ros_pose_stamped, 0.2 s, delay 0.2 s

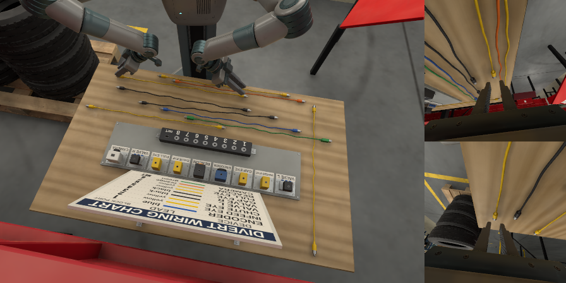R 375 -348 913, -14 -69 -71, 98 -20 0, 25. L 481 208 914, 13 69 -71, -98 19 0, 25. Base. Camera 1111 37 1773, -40 3 -92, 3 100 2
right_pose: {position: {x: 0.3751, y: -0.3477, z: 0.9127}, orientation: {x: 0.716, y: 0.587, z: -0.292, w: 0.239}}
right_gripper: {position: 0.0251}
left_pose: {position: {x: 0.4811, y: 0.2079, z: 0.9144}, orientation: {x: -0.588, y: 0.713, z: 0.245, w: 0.292}}
left_gripper: {position: 0.0251}
base: {forward: 0.0000, left: 0.0000, turn_left: 0.000}

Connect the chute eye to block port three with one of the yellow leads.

right_pose: {position: {x: 0.3713, y: -0.3502, z: 0.9027}, orientation: {x: 0.720, y: 0.580, z: -0.297, w: 0.238}}
left_pose: {position: {x: 0.4814, y: 0.2053, z: 0.9051}, orientation: {x: -0.592, y: 0.709, z: 0.246, w: 0.295}}
base: {forward: 0.0001, left: 0.0001, turn_left: 0.000}
